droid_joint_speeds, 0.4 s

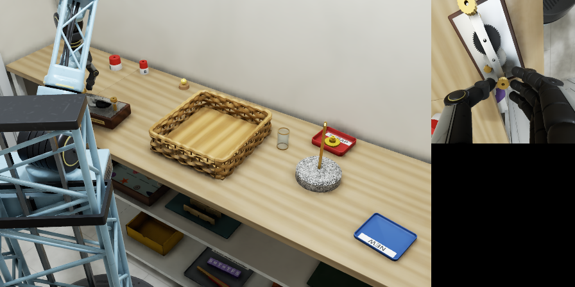R joints 22 38 39 107 -31 47 -95, 693 76 917, 0 0 -100, -61 79 0, 30, tips 0 -28 176, 30 25 178, 0 25 178, -30 25 178. Torso joints 469. Base. Camera -990 -424 1887, 80 -1 -60, -3 -100 -2

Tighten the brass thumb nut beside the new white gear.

[0.23, 0.14, 0.34, 0.01, -0.32, 0.11, -1.32, 0.85, 0.000, 0.014, 0.000, 0.000, -0.010, 0.000, 0.000, -0.014, 0.000, 0.000, -0.011, -0.001, 0.000, 0.000, 0.000, 0.000]
